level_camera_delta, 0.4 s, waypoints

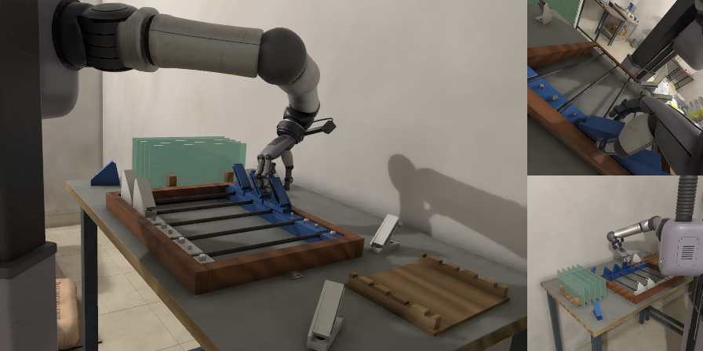R 47 234 949, 13 98 -14, -84 4 -55, 38, tips 12 14 105, 20 65 106, 6 64 105, -8 34 52. Base. Camera 1113, 2 22 98, 100 -7 0

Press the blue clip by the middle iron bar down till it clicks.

R502500497507500506501t500500500i500500500m500500500r500500503 B500500500
